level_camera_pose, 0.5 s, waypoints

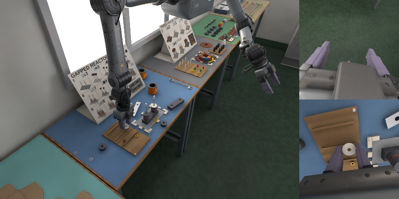R -129 748 657, -1 100 0, 57 0 82, 33. L 633 625 799, 52 71 -48, -68 0 -73, 94. Base. Camera 799, -1 66 75, 100 1 0
R468687414499600500557500582033 L658656450552571452432500427094 B500500500

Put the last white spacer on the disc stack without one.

R477666420500600500540500591031
